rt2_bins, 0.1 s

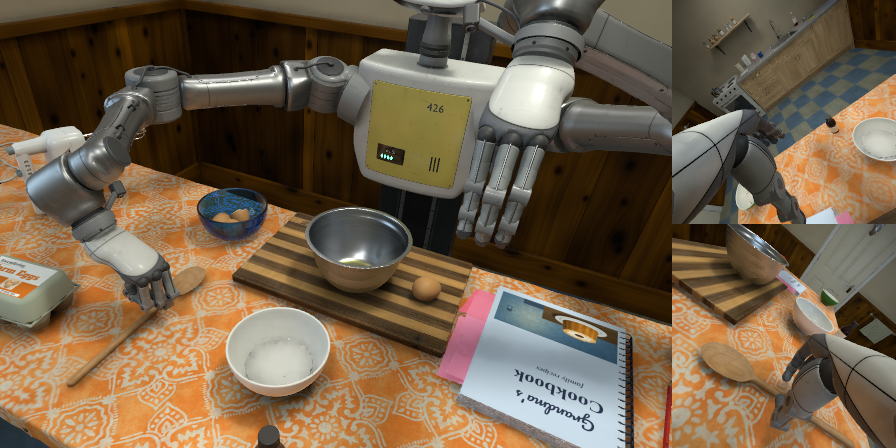R 681 -267 25, 0 2 -100, 0 100 2, 11, tips 16 31 122, 18 69 123, 7 47 79, -11 43 71. L 626 205 340, 0 0 -100, -100 0 0, 104, tips 9 10 133, 25 -112 135, 6 -113 135, -11 -113 131. Camera 1087 225 579, -77 -32 -55, -42 91 6

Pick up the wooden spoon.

0 128 128 128 128 128 128 225 128 128 128 128 128 128 128 128 128 128 128 128 128 128 128 128 128 128 0 128 128 128 128 128 128 128 128 128 128 128 128
